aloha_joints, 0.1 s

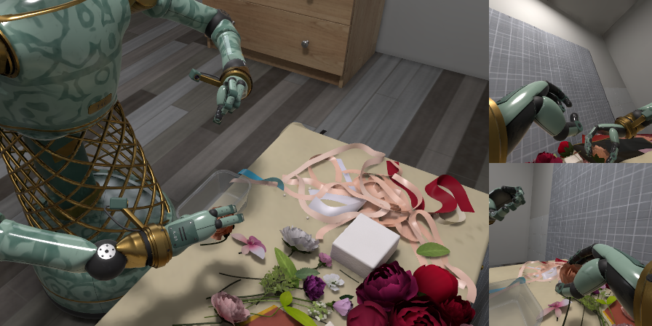R joints 50 45 107 77 -15 -31 -65, 455 -59 522, -4 81 -58, 79 38 48, 33, tips 13 17 104, 18 61 105, 3 64 105. L joints 24 56 133 118 -157 14 60, 387 43 635, 26 -90 -35, -56 16 -81, 7, tips 14 -26 91, 15 -53 91, 5 -36 62. Torso joints 314. Camera 762 -447 1069, -42 63 -65, 84 55 -1
[0.418, 0.985, 2.323, 2.065, -2.732, 0.252, 1.053, 0.08, 0.014, -0.026, 0.091, 0.015, -0.053, 0.091, 0.005, -0.036, 0.062, 0.878, 0.785, 1.872, 1.352, -0.270, -0.544, -1.133, 0.41, 0.013, 0.017, 0.104, 0.018, 0.061, 0.105, 0.003, 0.064, 0.105, 0.314]

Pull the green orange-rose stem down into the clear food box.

[0.418, 0.985, 2.323, 2.065, -2.732, 0.252, 1.053, 0.08, 0.014, -0.026, 0.091, 0.015, -0.054, 0.091, 0.006, -0.036, 0.062, 0.863, 0.801, 1.870, 1.386, -0.202, -0.514, -1.046, 0.23, 0.013, 0.029, 0.102, 0.018, 0.055, 0.104, 0.003, 0.057, 0.104, 0.314]
